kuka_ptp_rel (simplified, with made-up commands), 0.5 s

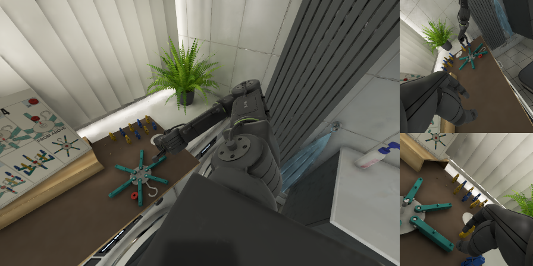R joints 54 83 -84 138 17 -70 94, 412 -311 83, 13 -2 -99, 93 -34 13, 9, tips 12 24 104, 13 55 105, 6 37 56, -9 35 49, -18 33 45. L joints 105 53 -111 87 135 -65 -69, 524 219 204, 0 -1 -100, -1 100 -1, 14, tips 12 -21 104, 12 -58 105, 6 -36 62, -8 -34 55, -18 -33 50. Torso joints 804. Base. Head -63 47. Camera 90 -72 584, 32 -61 -73, -89 -46 0

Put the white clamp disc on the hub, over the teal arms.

R: PTP_REL {A1 0.21, A2 0.37, A3 0.82, A4 0.52, A5 1.01, A6 -0.37, A7 -0.53}
R: GRIP(10.1)
R: SET_index({index_x 0.0, index_y 1.0, index_z 0.0})
R: SET_middle({middle_x 0.1, middle_y -0.3, middle_z 2.7})
R: SET_ring({ring_x 0.1, ring_y 0.5, ring_z 4.0})
R: SET_little({little_x 0.8, little_y -0.2, little_z 2.9})
L: GRIP(13.4)
